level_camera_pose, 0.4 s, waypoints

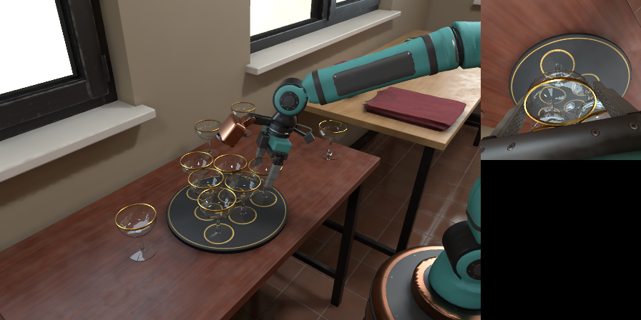R 58 564 872, -29 95 -7, 23 0 -97, 103. Camera 1428, -1 52 86, 100 1 0
R514641468471595493523500403103

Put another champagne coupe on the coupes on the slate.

R514636468471595493523500403106
